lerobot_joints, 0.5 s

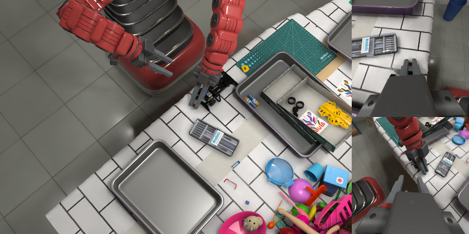R joints 33 14 29 26 110 -36 -41, 526 -324 881, 45 49 -74, 74 -67 0, 38. L joints -6 26 -18 2 17 -19 -42, 640 -314 765, 15 -60 -79, -97 -25 0, 10. Torso joints 549. Camera 966 -678 1861, -28 24 -93, 68 73 -2
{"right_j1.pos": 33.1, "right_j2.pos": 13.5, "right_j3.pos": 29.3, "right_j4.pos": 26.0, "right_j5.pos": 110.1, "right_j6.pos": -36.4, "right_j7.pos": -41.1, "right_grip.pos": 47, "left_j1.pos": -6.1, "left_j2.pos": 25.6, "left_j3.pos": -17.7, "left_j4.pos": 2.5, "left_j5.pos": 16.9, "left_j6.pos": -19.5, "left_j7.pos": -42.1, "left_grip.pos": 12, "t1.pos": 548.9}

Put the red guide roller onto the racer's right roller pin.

{"right_j1.pos": 30.7, "right_j2.pos": 13.0, "right_j3.pos": 29.3, "right_j4.pos": 26.1, "right_j5.pos": 108.1, "right_j6.pos": -35.8, "right_j7.pos": -40.7, "right_grip.pos": 47, "left_j1.pos": 8.4, "left_j2.pos": 24.4, "left_j3.pos": -27.5, "left_j4.pos": 3.4, "left_j5.pos": 4.5, "left_j6.pos": -19.3, "left_j7.pos": -31.0, "left_grip.pos": 0, "t1.pos": 548.9}
